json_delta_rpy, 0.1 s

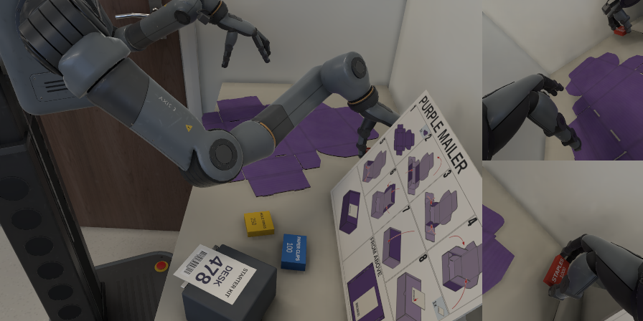R 679 -234 851, -5 -13 -99, 94 -33 0, 59, tips 17 6 124, 27 82 125, 6 82 124, -15 76 121. L 488 167 949, 8 -2 -100, -98 18 -9, 96, tips 17 13 122, 29 -106 123, 6 -107 125, -18 -107 121. Base. Camera 146 -865 1394, 24 77 -59, 95 -31 -2

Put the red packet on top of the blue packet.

{"right": {"position": {"x": -11.8, "y": 5.0, "z": 1.3}, "grip": 0.46}}
